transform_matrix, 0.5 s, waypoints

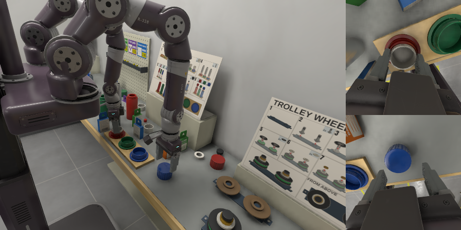R 318 -319 83, -1 0 -100, 0 -100 0, 76. L 293 48 58, 8 -5 -100, -52 -85 0, 53. Base. Camera -87 -737 598, 62 63 -46, 75 -66 10
right matrix: 1.000 -0.005 -0.008 0.318 -0.005 -1.000 0.004 -0.319 -0.008 -0.004 -1.000 0.083; gripper: 0.076
left matrix: 0.850 -0.520 0.084 0.293 -0.517 -0.854 -0.053 0.048 0.099 0.002 -0.995 0.058; gripper: 0.053
base: 0.000 0.000 0.000

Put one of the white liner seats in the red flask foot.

left matrix: 0.850 -0.520 0.084 0.293 -0.518 -0.854 -0.053 0.048 0.099 0.002 -0.995 0.058; gripper: 0.075
